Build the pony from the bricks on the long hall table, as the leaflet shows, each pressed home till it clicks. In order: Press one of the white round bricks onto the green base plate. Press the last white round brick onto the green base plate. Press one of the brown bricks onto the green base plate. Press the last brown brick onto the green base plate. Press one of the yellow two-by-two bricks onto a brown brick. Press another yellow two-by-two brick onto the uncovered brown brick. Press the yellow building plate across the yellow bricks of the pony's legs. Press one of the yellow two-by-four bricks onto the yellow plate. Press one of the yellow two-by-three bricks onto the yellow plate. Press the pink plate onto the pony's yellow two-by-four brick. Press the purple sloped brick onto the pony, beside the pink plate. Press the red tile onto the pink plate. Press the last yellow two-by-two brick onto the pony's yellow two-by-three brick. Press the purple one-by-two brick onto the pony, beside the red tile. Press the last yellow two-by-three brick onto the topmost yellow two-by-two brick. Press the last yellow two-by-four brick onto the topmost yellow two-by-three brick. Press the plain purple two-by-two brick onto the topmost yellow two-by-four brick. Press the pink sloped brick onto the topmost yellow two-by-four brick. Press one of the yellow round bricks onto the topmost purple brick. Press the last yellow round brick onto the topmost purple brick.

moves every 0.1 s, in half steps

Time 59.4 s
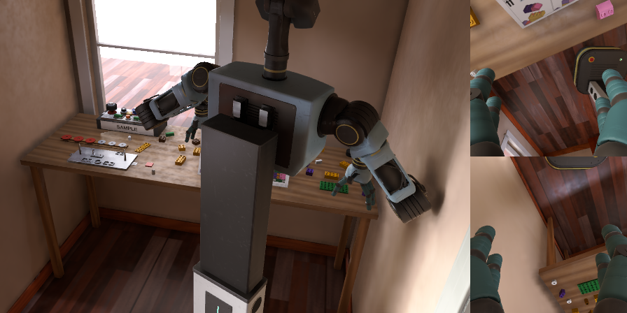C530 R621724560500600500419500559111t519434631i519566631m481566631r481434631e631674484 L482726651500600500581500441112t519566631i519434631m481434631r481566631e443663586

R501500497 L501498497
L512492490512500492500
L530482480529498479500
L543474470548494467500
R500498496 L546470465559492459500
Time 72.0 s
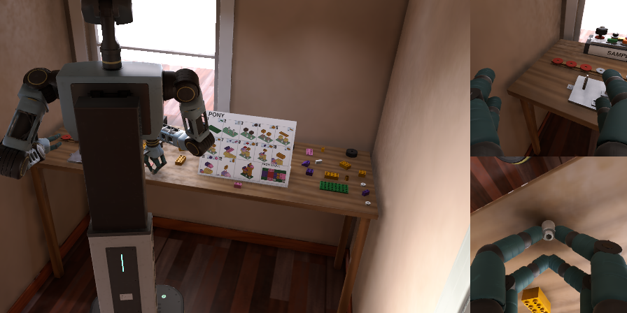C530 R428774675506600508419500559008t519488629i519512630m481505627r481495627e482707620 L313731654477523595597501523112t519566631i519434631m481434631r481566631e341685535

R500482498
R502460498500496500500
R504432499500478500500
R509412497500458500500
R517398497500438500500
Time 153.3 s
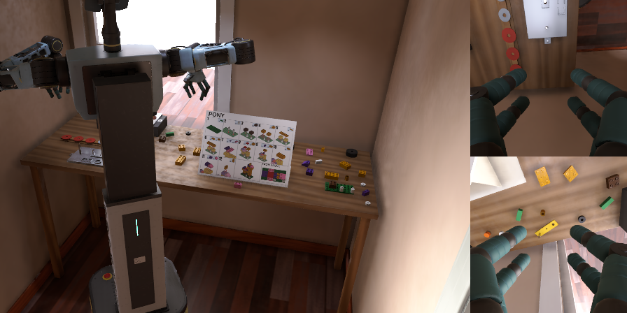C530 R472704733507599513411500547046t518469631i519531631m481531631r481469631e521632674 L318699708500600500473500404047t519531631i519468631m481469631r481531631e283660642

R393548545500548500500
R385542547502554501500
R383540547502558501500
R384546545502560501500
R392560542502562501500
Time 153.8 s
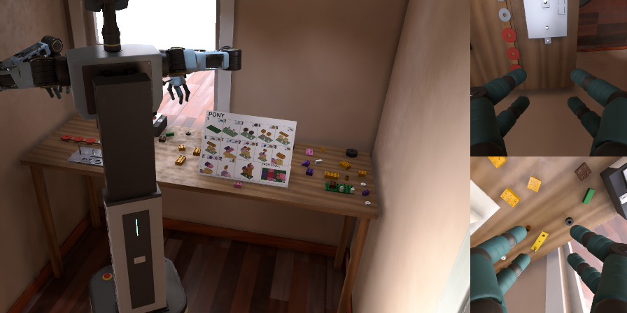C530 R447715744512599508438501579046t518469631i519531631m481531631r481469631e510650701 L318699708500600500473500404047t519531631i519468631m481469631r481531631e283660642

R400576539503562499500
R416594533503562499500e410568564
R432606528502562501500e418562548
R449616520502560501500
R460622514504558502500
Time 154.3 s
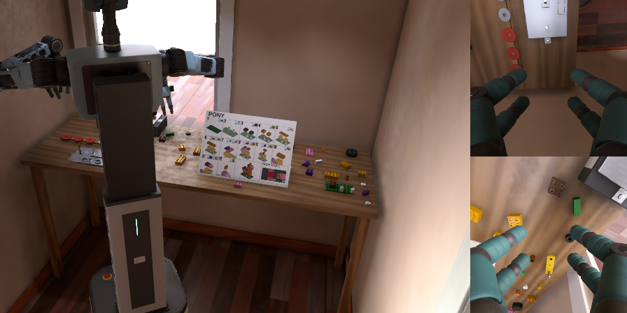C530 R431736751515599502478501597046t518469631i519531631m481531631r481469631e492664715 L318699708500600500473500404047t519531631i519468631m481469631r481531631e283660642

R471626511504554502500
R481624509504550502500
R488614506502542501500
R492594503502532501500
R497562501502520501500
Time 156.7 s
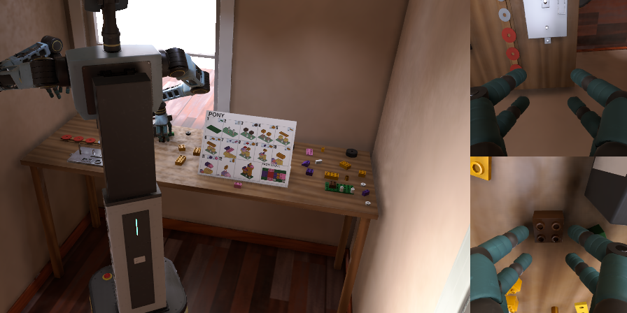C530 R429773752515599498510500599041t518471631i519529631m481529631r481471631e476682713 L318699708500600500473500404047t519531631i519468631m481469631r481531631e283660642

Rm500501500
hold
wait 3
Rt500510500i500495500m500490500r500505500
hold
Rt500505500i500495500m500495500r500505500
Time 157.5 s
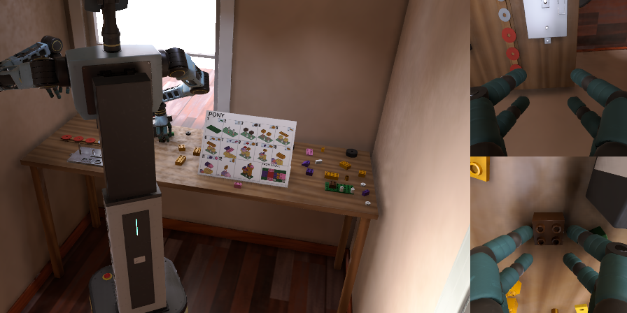C530 R429774752515599498510500599032t518478631i519526631m481523631r481474631e475682713 L318699708500600500473500404047t519531631i519468631m481469631r481531631e283660642

Rt500503500i500495500m500496500r500505500
Rt501500500i500499500m500498500r500505500
Rt500506499i500492498m500492498r500508498
Rt500516494i500477491m500478491r500521491
Rt500522490i500466484m500469484r500530485
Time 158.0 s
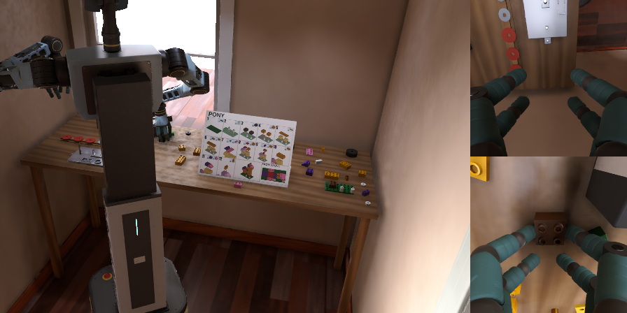C530 R429774752515599498510500599027t519480631i519524631m481517630r481482630e475682713 L318699708500600500473500404047t519531631i519468631m481469631r481531631e283660642

Rt500517493i500472488m500480490r500519491
Rt500512495i500478492m500496498r500504498
Rt500509497i500483494m500501500r500499500
Rt500507498i500486496m500503502r500497502
Rt500506498i500488496m500504502r500496502
Ri500489497m500504502r500496502
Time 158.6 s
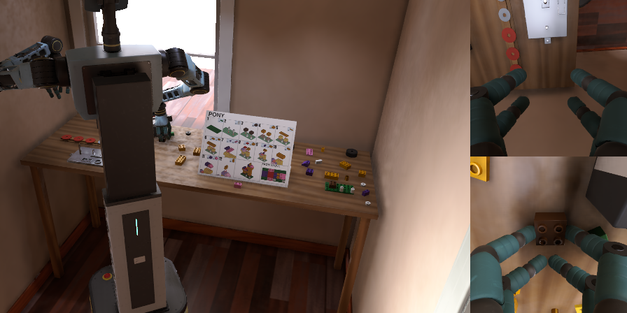C530 R429774752515599498510500599026t519481630i519523631m481507627r481491627e475682713 L318699708500600500473500404047t519531631i519468631m481469631r481531631e283660642

Rt500506498r500496501
Ri500490497
R502496496t500507498i500488497m500499500r500501500e498492504
R502478496t500509498i500486496m500497499r500503499
R501456498t500509497i500485495m500496498r500504498
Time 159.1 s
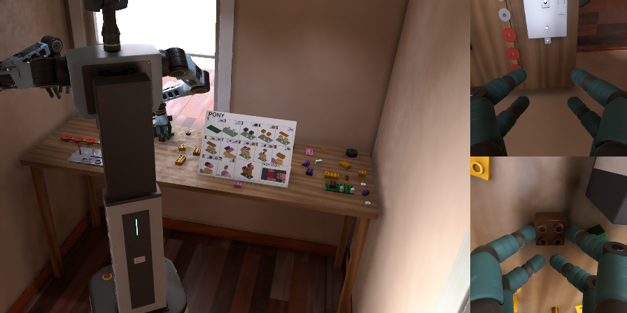C530 R429772752515599498510500599026t519481630i519523631m481508627r481489627e476681714 L318699708500600500473500404047t519531631i519468631m481469631r481531631e283660642

R501428498m500498499r500503499
R501408498t500507498i500487496m500501500r500500501
R501400498i500488496m500502501r500498501
R501408498t500506498i501489497m500503501r500497501
R501436498m500503501
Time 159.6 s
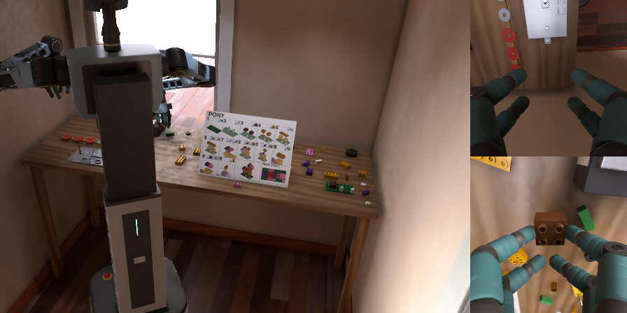C530 R429755752515599499510499599027t519480630i519523631m481509627r481489628e482675715 L318699708500600500473500404047t519531631i519468631m481469631r481531631e283660642

Rt500506499i501490498r500498501
R499486497t500506498i501489497m500501500r500499500
Rt500508498i501487496m500498499r500502499
Ri501487496r500502499
Rt500507498i501487496m500499500
Ri501488496 B500498498
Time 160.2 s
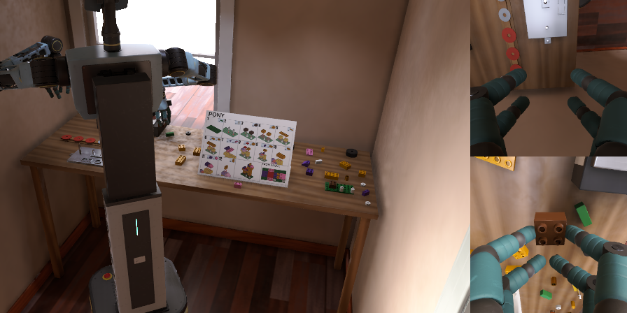C530 R429752752515599498510500599026t519480630i519523631m481509627r481489627e484673715 L318699708500600500473500404047t519531631i519468631m481469631r481531631e283660642

Ri501488496r500499500 B500492494
B500484488
Rt500506498i501489497m500501500r500498501 B500476481
Ri501489497 B500467474
Ri501489497 B499460469
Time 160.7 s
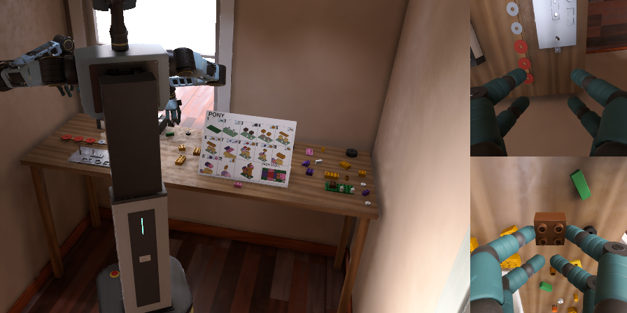C530 R445752754516599498516500599027t519480630i519523631m481509627r481488628e498673714 L332699717500600500467500405047t519531631i519468631m481469631r481531631e294660653

Rt500507498i501488497m500499500r500501500 B499454464
R503500497t500508498i501487496r500502499 B498448459
Rt500510497i501484495m500496499r500505498 B498443455
Ri501485496r500504499 B498440453
Rt500509498i501486496m500499500r500501500 B498438451
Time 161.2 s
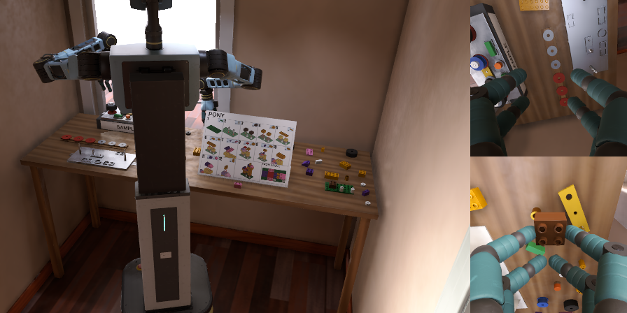C530 R493752755515599495531500595026t519481630i519523631m481507627r481491627e539673707 L375699736500600500453500412047t519531631i519468631m481469631r481531631e328660679

Rt500508498i501487497m500501501r500498501 B498436450
Rt500506498i501489497m500503501r500496501 B498436449
Rt500505499i501491498m500505502r500495502 B497437450
Rt500504499i501493498m500506502r500494502 B497439451
Rt500503500i501493499m500505502r500495502 B498442454
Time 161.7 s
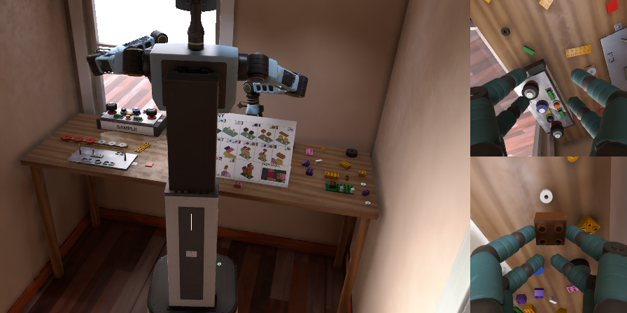C530 R545752747513599493547500588027t519480631i519524631m481510628r481487628e586673691 L426699750499600500438499421047t519531631i519468631m481469631r481531631e373660703

Ri501494499m500504501r500496501 B499446457
Rt500505499i501493498m500501500r500499500 B499451462
Ri501493498m500501500r500499500 B499457467
Rt500504498i501494498m500501500 B499464472
Rt500504499i501494499 B499472477
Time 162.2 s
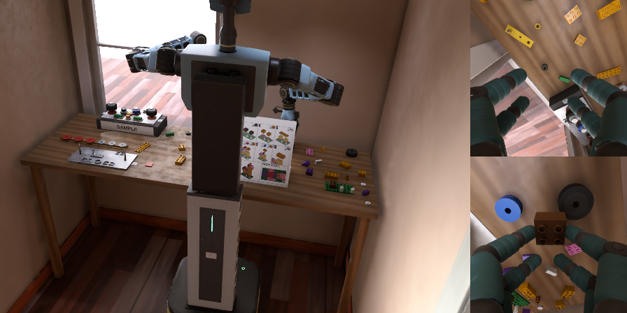C530 R591752733512599491561500580027t519480631i519524631m481514629r481483630e618673673 L473699753499600500427499432047t519531631i519468631m481469631r481531631e408660715

Ri501494499 B500480484
Rt500506498i501489497m500496499r500503499 B500488491
Rt500507498i501488497r500504499
Ri501489497m500496499
Ri502490498r500502500
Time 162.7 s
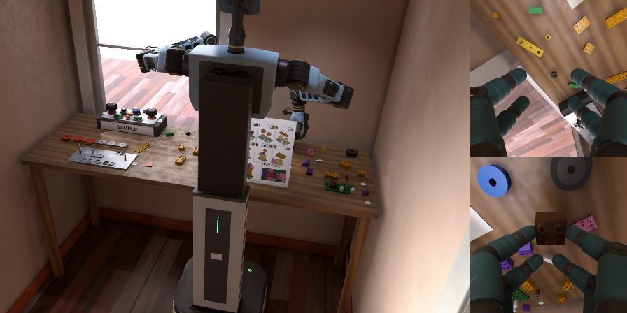C530 R599752729512599490563500578027t519481631i519524631m481511629r481486629e624673669 L482699753499600500425500434047t519531631i519468631m481469631r481531631e417660717

Rt500505499i502491498m500501501r500499501
Rt500504499i502493498m500503501r500497501
Rt500503499i502494498m500504501r500496501
Ri502495499m500504501r500496501
Rt500503500i501495499
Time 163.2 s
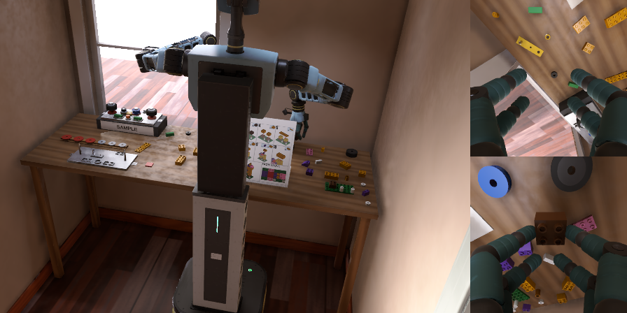C530 R599752729512599490563500578028t519480631i519524631m481514630r481483630e624673669 L482699753499600500425500434047t519531631i519468631m481469631r481531631e417660717

Rt500504499i501493499m500501500r500499500
Rt500506499i502490498m500497499r500503499
Rt500505498i502492498m500498499r500502499
Rt500504499i502493498m500499500r500501500
Ri502494499m500502501r500498501
R503500494500498500500t500508497i502487496m500495498r500505498
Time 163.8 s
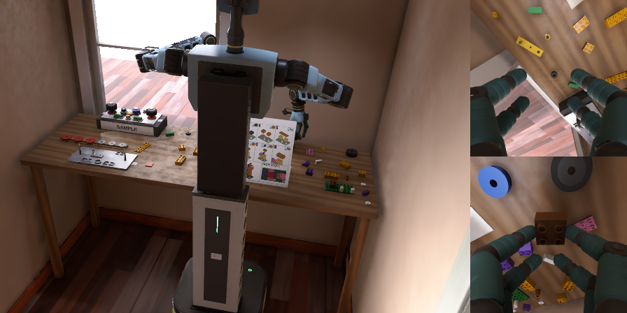C530 R599752729512599490563500578027t519480631i519524631m481514630r481484630e625673669 L482699753500600500425500434047t519531631i519468631m481469631r481531631e417660717

R511502478500490500500t500519492i501471488m500480490r500521490
R525502458500478500500t500529485i501457475m500466477r500535478
R539502432500460500500t500531482i501452468m500467475r500533476
R552502412500444500500t500531483i501452468m500472478r500529479
R562500396500430500500i501452468
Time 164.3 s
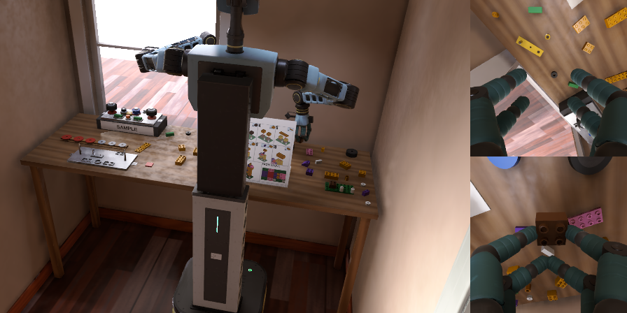C530 R605753720514599493547500588024t519483630i519523631m481503625r481494626e630670660 L482699753500600500425500434047t519531631i519468631m481469631r481531631e417660717

R568496390500420500500i501452468
R568492390498414500500i501451468
R566490392498412500500i501451468
R564490394498410500500i501452468
R562490396498410500500i501452468
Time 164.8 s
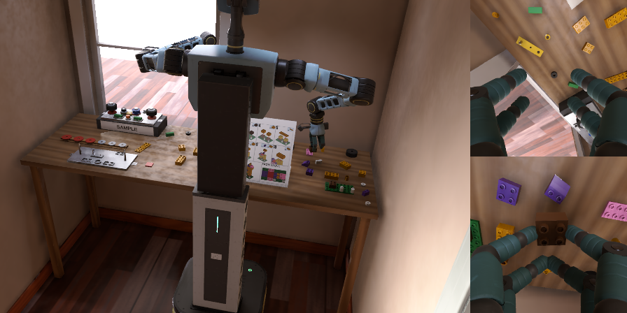C530 R619752698515599502489500599024t519483630i519523631m481503625r481494626e638655639 L482699753500600500425500434047t519531631i519468631m481469631r481531631e417660717

R561492399498410500500i501452468
R560496397498412500500i501452468
R562500396498412500500i501452468
R564506396500410500500t500530484i501452467
R566516394500410500500i501452467
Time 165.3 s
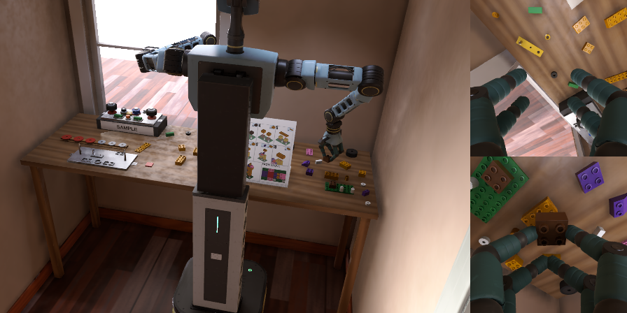C530 R632751678511599510432500574024t519483630i519523631m481504625r481494626e638638624 L482699753500600500425500434047t519531631i519468631m481469631r481531631e417660717

R566530394500412500500i501452467
R563554400500416500500i501452467
R555572416500424500500i501452467
R536582440500442500500i501452467
R521576465500462498500i501452467
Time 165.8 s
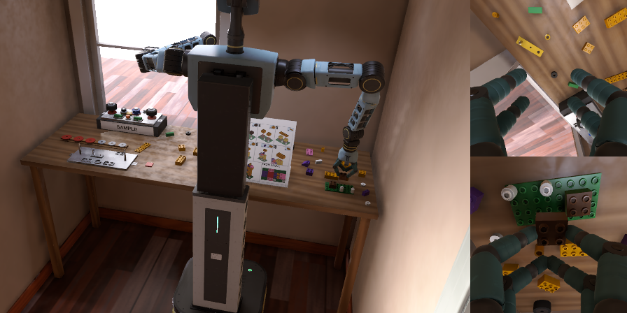C530 R643763659503599515404499526024t519483630i519523631m481503625r481494626e638637625 L482699753500600500425500434047t519531631i519468631m481469631r481531631e417660717

R508552483i501451467
Ri501451467
Ri501452467
Ri501452467
Ri502452467
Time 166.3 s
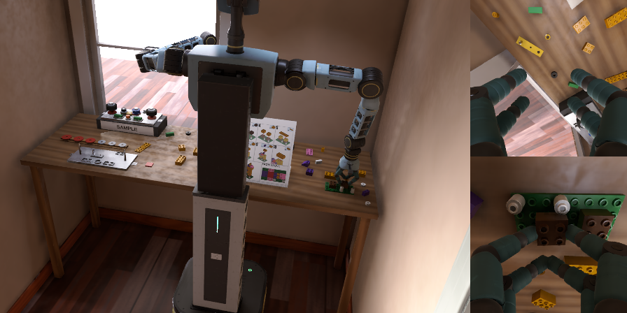C530 R645770657503599515402500518024t519483630i519523631m481503625r481494626e638642626 L482699753500600500425500434047t519531631i519468631m481469631r481531631e417660717

Ri502451467
Ri502451467
Ri502452467
Ri502452467
Ri502452467
Ri502451467
Ri502451467
Ri502452467
Ri502452467
Ri502451467
Ri502451467
Ri502451467
R496498499t500529485i502452467
Ri502452467
Ri502451466
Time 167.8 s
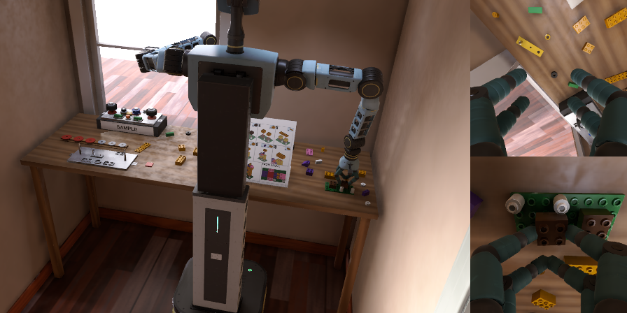C530 R644769657503599515402500518024t519483630i519523631m481503625r481494626e638642626 L482699753500600500425500434047t519531631i519468631m481469631r481531631e417660717

Ri502451466
Ri502451466
Ri502451466
R500486498i502451466
R502468498i502451466
R510478497500502500500i502451466
R519504493502504500500i502452466
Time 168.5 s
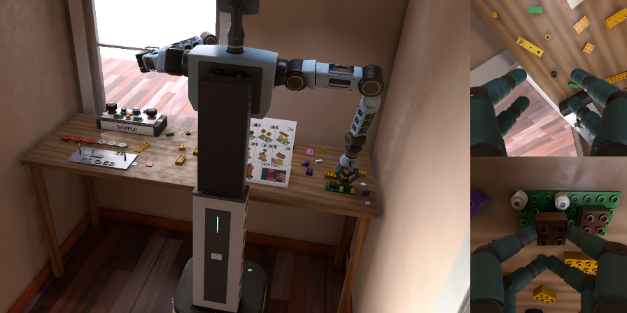C530 R645766657503599515402500518024t519483630i519523631m481503625r481494626e638639626 L482699753499600500425500434047t519531631i519468631m481469631r481531631e417660717

R519520493i502452466
R513518494i502451466
R506508497500502500500i502452467
R502502498i502452467
Ri502452466
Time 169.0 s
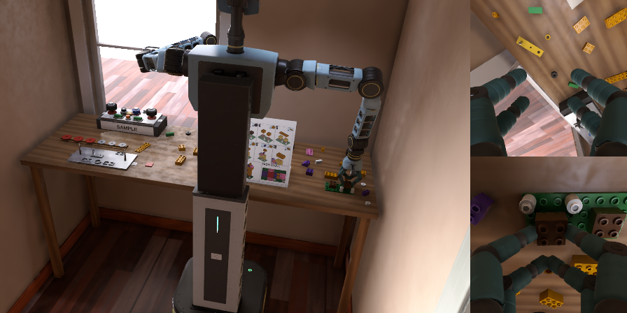C530 R648769657503599515402500520024t519483630i519523631m481503625r481494626e638642626 L483699753499600500425500434047t519531631i519468631m481469631r481531631e417660717

Ri502452466
Ri502452466
Ri502452466
Ri502452466
Ri502452466
Ri502452466
Ri502452466
Ri502452466
Ri502452466
R498500498i502452466
R497504496503498504500i502452466
R497506496503498506500i502452466
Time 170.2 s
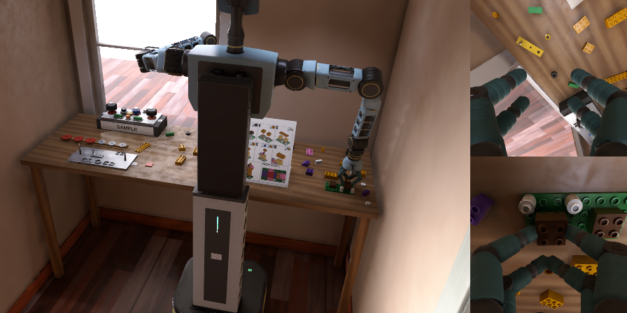C530 R648769657503599515402500521024t519483630i519523631m481503625r481494626e638642627 L482699753500600500425500434047t519531631i519468631m481469631r481531631e417660717

R500508498i502452466
Ri502452466
R498506500i502452466
R498506500i502452466
R498510500i502452466
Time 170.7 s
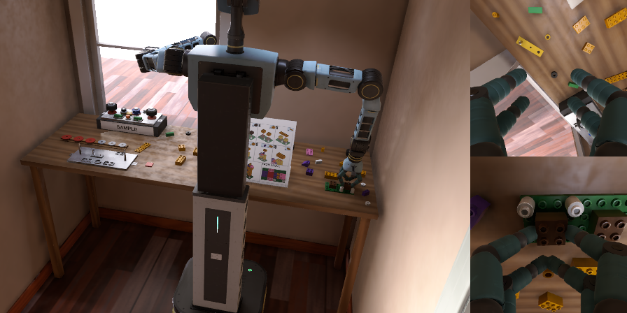C530 R648771657500599516402497520024t519483630i519523631m481503625r481494626e638644627 L482699753500600500425500434047t519531631i519468631m481469631r481531631e417660717

R498512498i502452466
R498516498i502452466
R498518498i502452466
Ri502452466
R500512498i502452466
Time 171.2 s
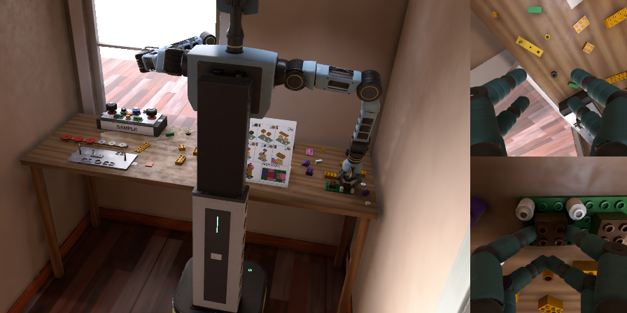C530 R648773657501599516402498520024t518482630i519523631m481503625r481494626e638645627 L482699753500600500425500434047t519531631i519468631m481469631r481531631e417660717

Ri502452466
Ri502452466
Ri502452466
Rt500527487i502455471m500474481r500526481
R500510498t500513496i501477491m500488493r500513493
R500508498t500499500i500501500m500501500r500499500
R500506498t500497500i500503500m500502500r500497500
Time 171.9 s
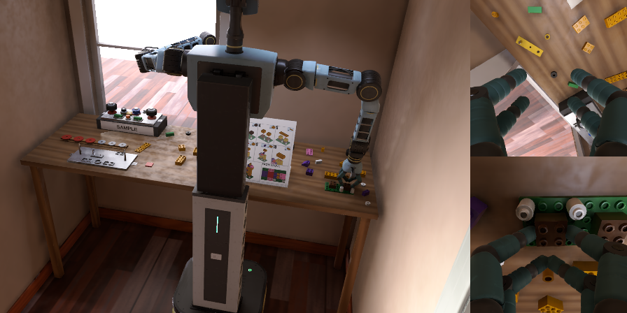C530 R648773657501599515402498520025t518482630i519523631m481504626r481494626e638646627 L482699753500600500425500434047t519531631i519468631m481469631r481531631e417660717

R500502498t500496500i500504500m500504500r500496500
R498498498t500488501i500510500m500517503r500484503
R498494500t500485501i500511500m500520504r500482504
R498478500t500485501i500506500m500519504r500483503
R498456500t500496500i500499500m500512502r500489502
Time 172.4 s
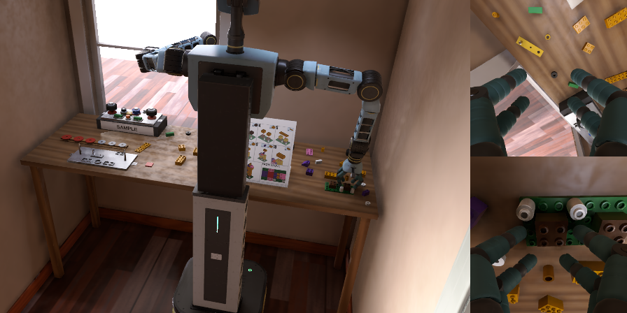C530 R648772657501599516402497520051t518467630i519535631m481523629r481476630e638645627 L482699753499600500425500434047t519531631i519468631m481469631r481531631e417660717

R500426502502506500500t500502500m500507501e495438480
R503400504502514500500m500504501r500496501e488414471
R503380506504522499500t500502501m500503501
R503370508504528499500
R504364512504532499500
